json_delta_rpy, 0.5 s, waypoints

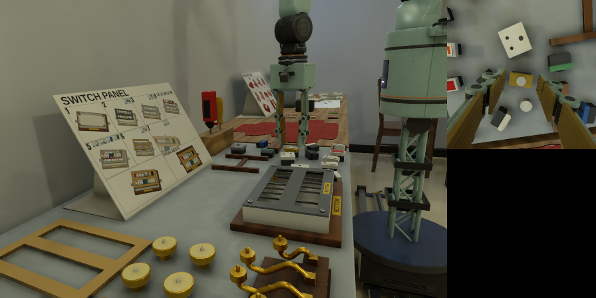R 448 533 68, 0 0 -100, 96 -29 0, 57. Base. Camera 284 1505 304, 38 -89 -26, -92 -38 -5

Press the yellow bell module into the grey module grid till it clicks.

{"arm": {"position": {"x": -0.9, "y": -0.6, "z": -18.9}, "grip": 0.20}, "base": {"forward": 0.0, "left": 0.1, "turn_left": 0.0}}
